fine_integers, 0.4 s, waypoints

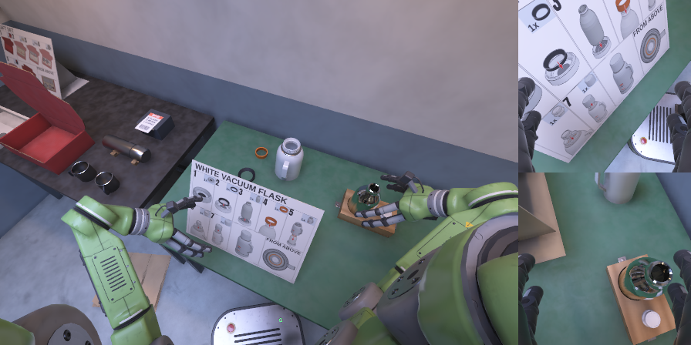R 368 -380 251, 52 36 -78, 65 -76 9, 126, tips 18 -74 147, 18 74 147, -18 74 147, -18 -74 147. L 373 122 221, 14 -69 -71, -99 -15 -4, 126, tips 18 74 147, 18 -74 147, -18 -74 147, -18 74 147. Base. Camera 108 -11 833, 56 -8 -82, -14 -99 0
36803,-37960,25150,-26305,-10216,-9759,12610,1842,-7383,14668,1842,7363,14674,-1842,7363,14674,-1842,-7364,14673,37263,12161,22093,19150,-16766,8256,12610,1842,7402,14657,1842,-7409,14653,-1842,-7409,14653,-1842,7409,14653,0,0,0

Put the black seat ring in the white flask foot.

36577,-37908,25244,-26301,-10208,-9810,12610,1842,-7381,14668,1842,7362,14674,-1842,7362,14674,-1842,-7362,14674,37046,12214,22166,19147,-16781,8299,12610,1842,7402,14656,1842,-7410,14652,-1842,-7410,14652,-1842,7410,14652,5044,404,756
